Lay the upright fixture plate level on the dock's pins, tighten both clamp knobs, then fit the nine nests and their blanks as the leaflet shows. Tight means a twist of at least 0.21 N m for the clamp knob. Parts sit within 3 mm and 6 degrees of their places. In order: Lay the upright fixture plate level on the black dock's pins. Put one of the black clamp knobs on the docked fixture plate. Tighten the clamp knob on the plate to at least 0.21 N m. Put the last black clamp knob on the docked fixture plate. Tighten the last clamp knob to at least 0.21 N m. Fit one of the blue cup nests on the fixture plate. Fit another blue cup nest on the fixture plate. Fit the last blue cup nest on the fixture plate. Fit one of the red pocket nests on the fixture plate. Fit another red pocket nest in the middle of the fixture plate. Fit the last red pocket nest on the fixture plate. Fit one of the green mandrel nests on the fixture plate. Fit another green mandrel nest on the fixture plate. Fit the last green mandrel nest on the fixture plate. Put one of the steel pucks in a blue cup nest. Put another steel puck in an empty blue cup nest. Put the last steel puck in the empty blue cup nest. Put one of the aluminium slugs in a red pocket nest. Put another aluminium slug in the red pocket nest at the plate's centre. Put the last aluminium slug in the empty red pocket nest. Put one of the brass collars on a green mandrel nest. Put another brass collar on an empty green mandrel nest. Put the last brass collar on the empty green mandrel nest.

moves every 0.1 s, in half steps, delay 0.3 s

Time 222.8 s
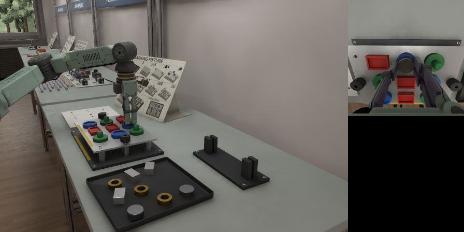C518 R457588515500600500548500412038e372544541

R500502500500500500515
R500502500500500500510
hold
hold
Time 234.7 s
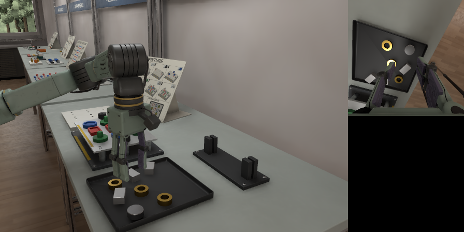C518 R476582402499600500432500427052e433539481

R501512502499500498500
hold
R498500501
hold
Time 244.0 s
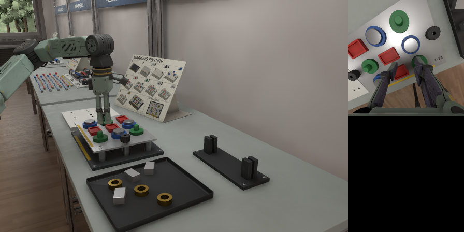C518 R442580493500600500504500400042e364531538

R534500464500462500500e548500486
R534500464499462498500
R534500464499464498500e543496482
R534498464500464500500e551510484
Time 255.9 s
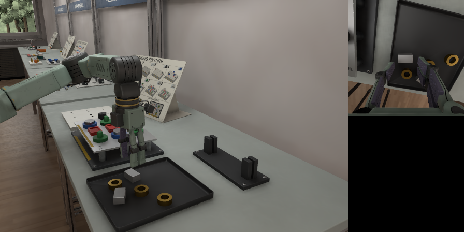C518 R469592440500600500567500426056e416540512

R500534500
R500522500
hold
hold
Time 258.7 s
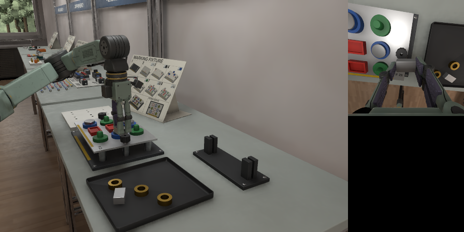C518 R456580474500600500558500418045e393540531

R458504603500510500500e415508524
R462510594501510502500e422494513
R475522561e448496507
R490532527e476510507
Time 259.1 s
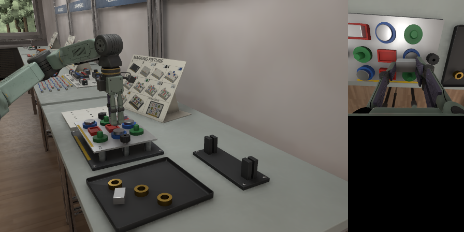C518 R446581499500600499550499414045e368541541

R499524505502502499500
hold
R499500498500500500500
hold
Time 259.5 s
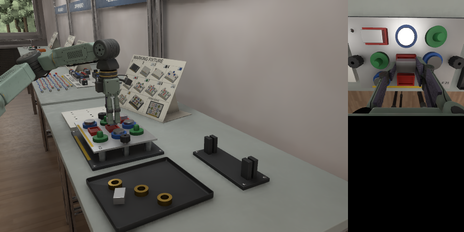C518 R443585507500600500548500412045e361542542

R500500500
hold
R500502500
R500506500
R500510500
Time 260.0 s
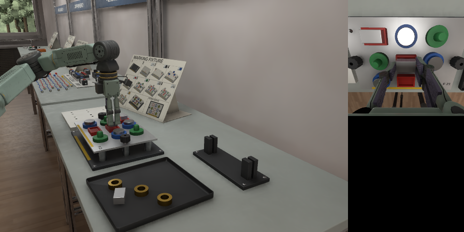C518 R443586507500600500548500412045e361542542

R500510500
R500510500
R500510500
R500508500
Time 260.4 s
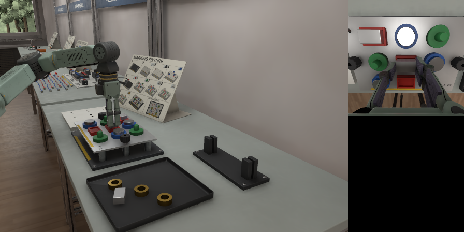C518 R443588507500600500548500412045e361543543

hold
hold
R501502502500500500515
R501502502500500500510
hold
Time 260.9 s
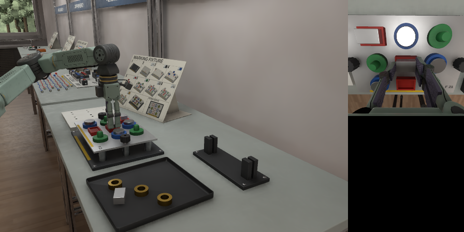C518 R443589507500600500548500412045e361544543

hold
R501488497
R501466495
R506456475500504500500
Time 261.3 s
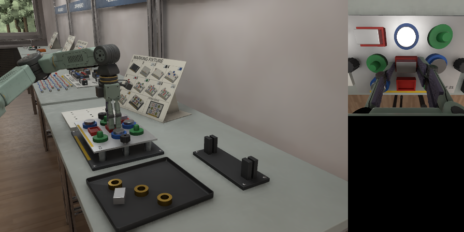C518 R443589508500600500548500412060e361544543

R512462442500508500500
R521476416500510500500
R524488403500512500500
R525498400500514500500
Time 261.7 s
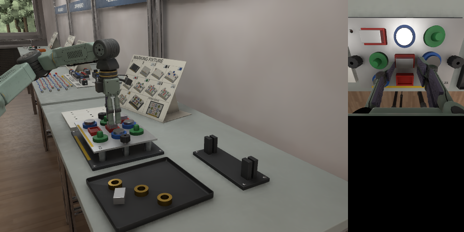C518 R443583505500600500547500412055e363541542

R524500398500514500500
R525500400498512501500
R525500400498512501500e576492463
R525500400500512500500
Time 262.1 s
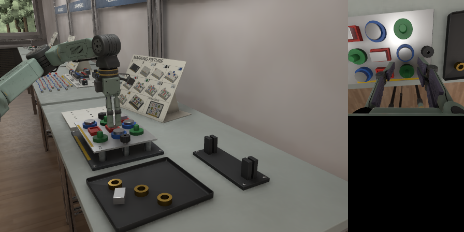C518 R449580483500600500537500407055e380534535

R523500401499512498500
R524500398499514498500
R525500400499514498500e573496443
R525500400497514499500e584522442
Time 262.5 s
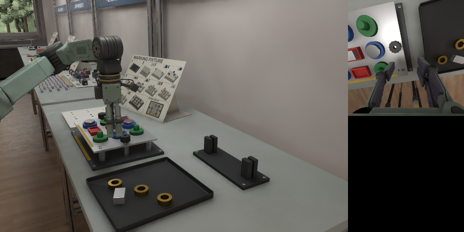C518 R453580464499600501530501405055e392532528

R526500397497512499500e581526437
R525502400499512498500e569510427
R523502401499512498500
R521516409499512498500
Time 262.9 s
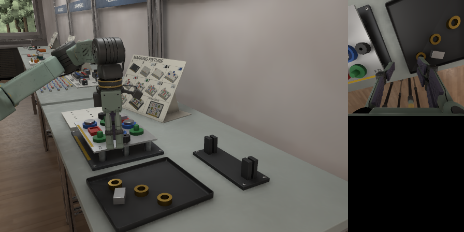C518 R459580439499600500519500402055e413533512

R519542429500510500500
R512554454500506500500
R505548481
R501528497
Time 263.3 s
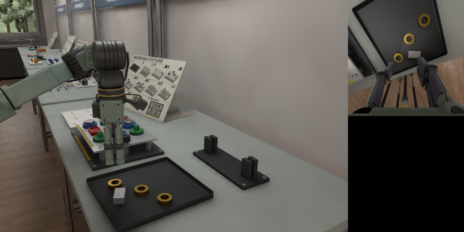C518 R464583418500600500510500401055e424534497

R501512502
hold
hold
hold
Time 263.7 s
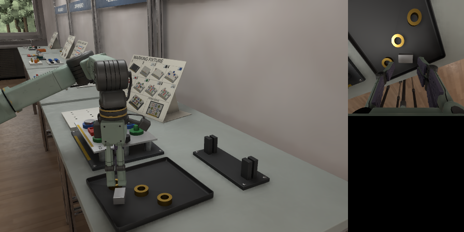C518 R465591414499600500509500400055e426537495

R500516500
R500534500500502500500
R501546502
R501546502
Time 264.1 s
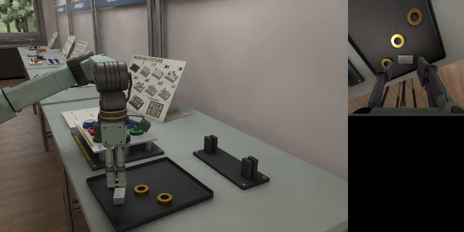C518 R465592414500600500509500400055e426537495

R500538500
R500528500
R500514500
R500506500
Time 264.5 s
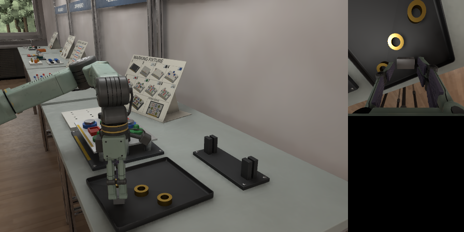C518 R465601414499600500508500400055e427541496

hold
R500500500500500500479
hold
hold
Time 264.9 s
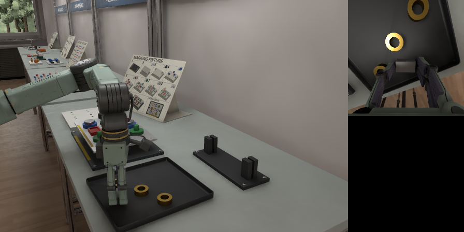C518 R465604414500600500508500400055e428543496

hold
hold
hold
hold
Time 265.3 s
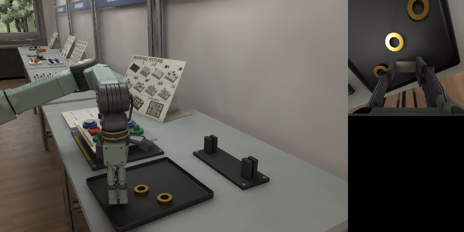C518 R465604414500600500508500400045e428543496

hold
hold
hold
R500476500
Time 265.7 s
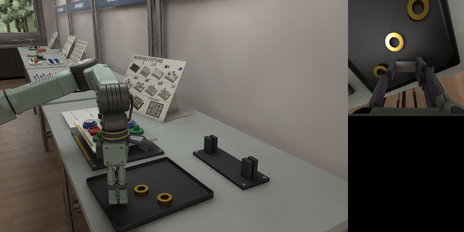C518 R465604414500600500508500400045e428543496

R500450500
R498422504
R494406510500498500500
R483414538500494500500e471466526
R471434565500492500500e457478553
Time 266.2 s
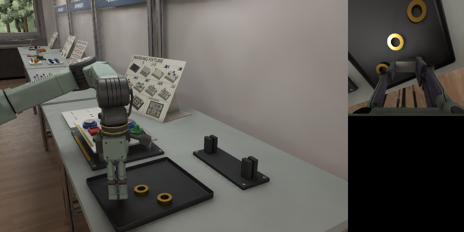C518 R465599414500600500508500400045e427541496

R463468587500488500500
R459492596501486502500
R456500600501486502500
R454500601501486502500
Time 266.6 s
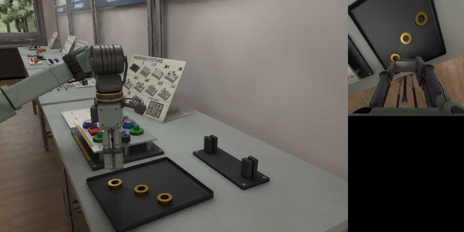C518 R461580424501600500512499401045e417533506

R455502602501486502500
R455502602501486502500e420520570
R455502602501486502500
R456502600501486502500
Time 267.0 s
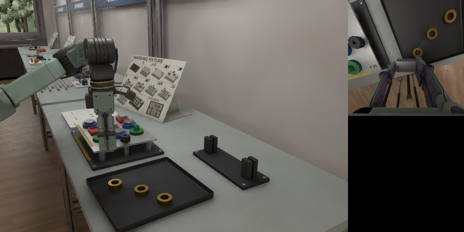C518 R453580443501600500522500402045e405533519

R456502600501486502500
R456502600501486502500
R455500602501486502500e395508534
R458500599501486502500e392494521
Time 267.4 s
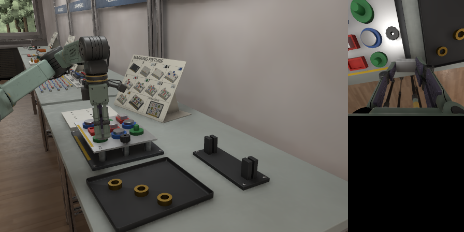C518 R442580468501600500533499406045e382538536

R457504597501486502500e399504517
R461512588500488500500
R474524559500492500500
R491532524
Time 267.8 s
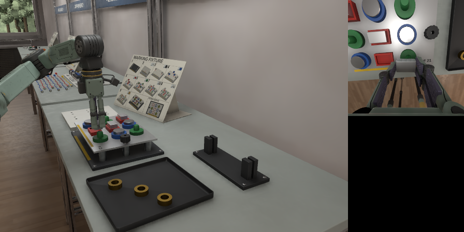C518 R433580489500600500543500410045e359540542

R499524505
hold
hold
hold
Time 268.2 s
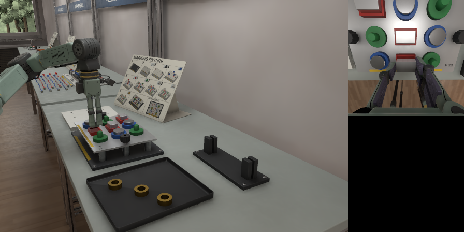C518 R428585500500600499547499412045e352544544

hold
R500504500500498500500
R500508500
R500510500
R500510500
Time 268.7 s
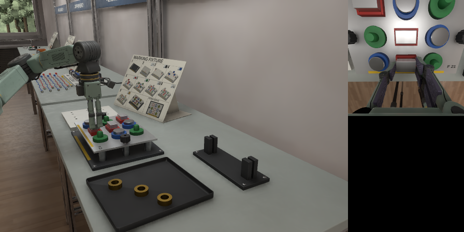C518 R428586500500600500547500412045e352545544

R500510500
R502508499
R502506499
hold
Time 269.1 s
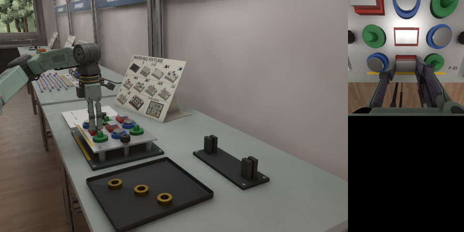C518 R428588500500600500548500412045e351545544

hold
R500500500
hold
hold
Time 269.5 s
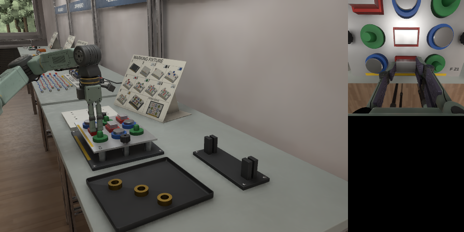C518 R428589500500600500548500412045e352546544

hold
R500500500500500500515
R500500500500500500510
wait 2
R502492499
R501470495
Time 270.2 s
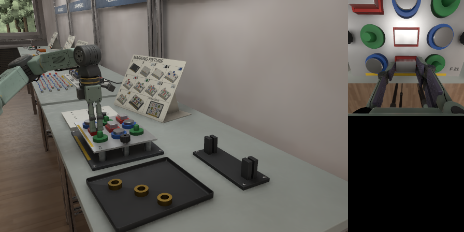C518 R428589500500600500548500412055e352546544

R509456479
R523460447
R536474419501500502497
R542488406
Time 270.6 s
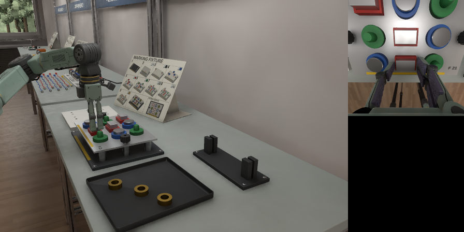C518 R429586499500600500548500412055e352544544

R544498400
R544502400499500498500e593474464
R545500402e592480460
R545500402e601504459
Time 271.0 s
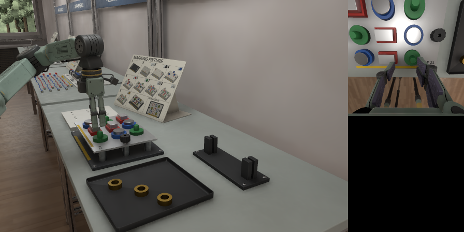C518 R435580484499600500548501412052e366535539

R544500400e603510454
R545502402e592498444
R546500399e586488436
R544502400e589512434
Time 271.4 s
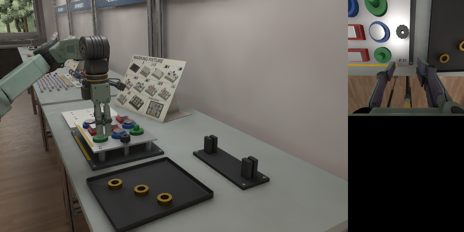C518 R445580462500600501548501412052e387531531

R540516410e581528441
R533544425e564530451
R524560449
R510554478
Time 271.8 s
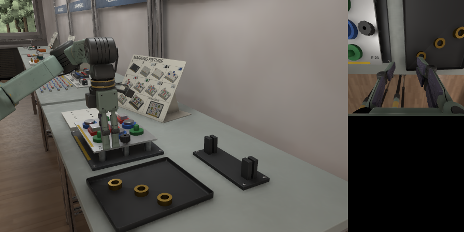C518 R454580441499600501548501412052e407532517

R502538496
hold
hold
R500500500
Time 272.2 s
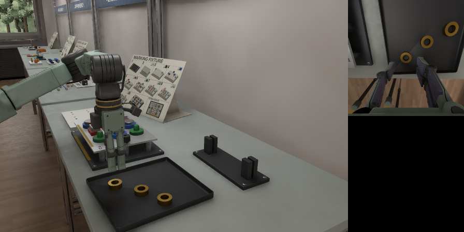C518 R459591429500600500548501412052e418538509

hold
hold
R500516500
R500534500
R501546502
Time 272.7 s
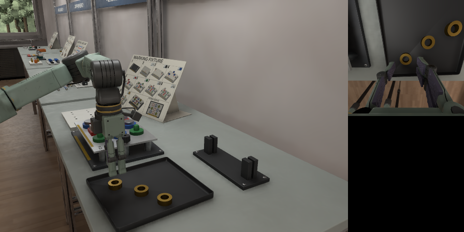C518 R459592429500600500548500412052e418538509

R499546503
R498540501
R500528500
R500516500
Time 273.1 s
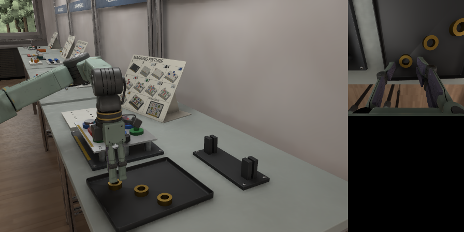C518 R459599429500600500548500412052e418541510

R500504500
hold
R500498500500500500474
R500500500
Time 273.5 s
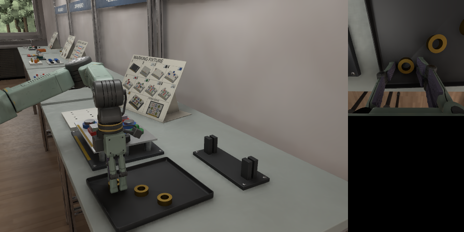C518 R459605430500600500548500412052e419543511

hold
hold
hold
hold
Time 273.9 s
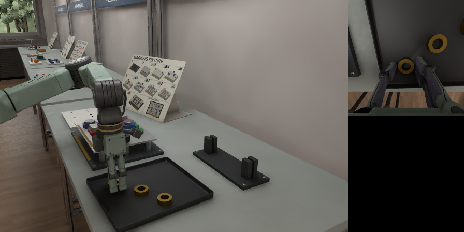C518 R459605430500600500548500412039e419543511

hold
hold
hold
hold
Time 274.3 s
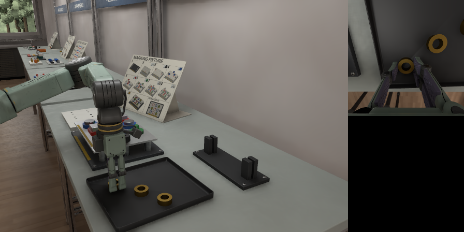C518 R459605430500600500548500412036e419543511

R500478500
R500452500
R501422502
R501406509e487466498
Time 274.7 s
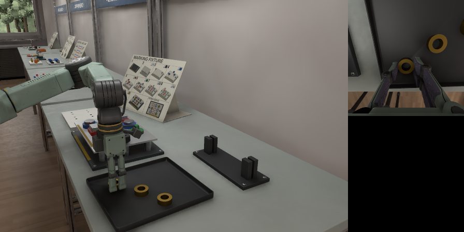C518 R459605430500600500548500412036e419543511

R503412533
R506430561
R509460587
R511484602
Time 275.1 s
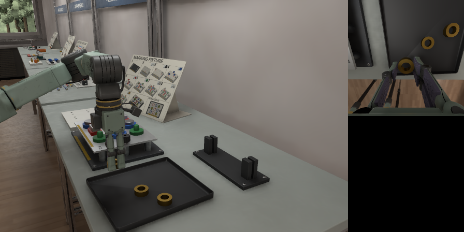C518 R459587431500600500548500412036e417537510

R510498605
R510500608
R511500610
R510500605
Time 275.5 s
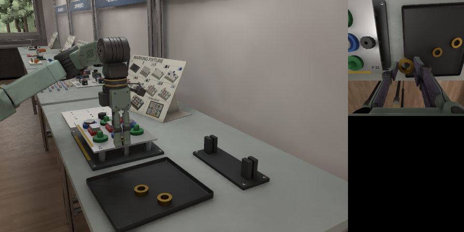C518 R461580450500600499548499412036e408535519

R510500605e459522533
R510500608
R511500607
R510502596e458482515
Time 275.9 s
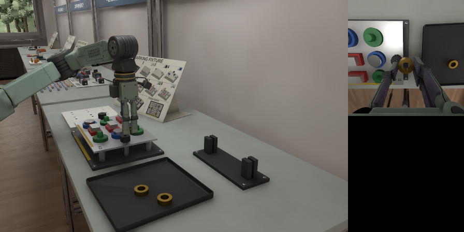C518 R464580476500600499548500412036e394540530

R506510570e470480508
R504516542e483498507
R503514517e493504504
hold
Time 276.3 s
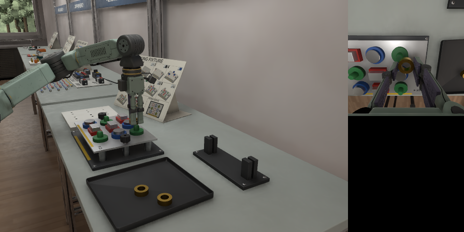C518 R466581496500600499548500412036e386540535

hold
hold
R500500500
hold
